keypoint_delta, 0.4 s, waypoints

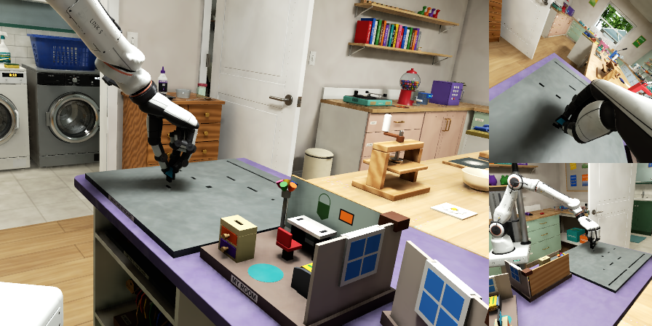R -161 300 1030, 4 100 3, 79 -5 62, 1, tips 22 54 176, 33 77 178, 8 76 178, -14 58 85, -30 58 77. Base. Camera 378, 2 26 96, 100 -10 0

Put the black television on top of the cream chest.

R541470425502499501495500495t501518494i498490496m499491496r500501495l500501495 B501500500
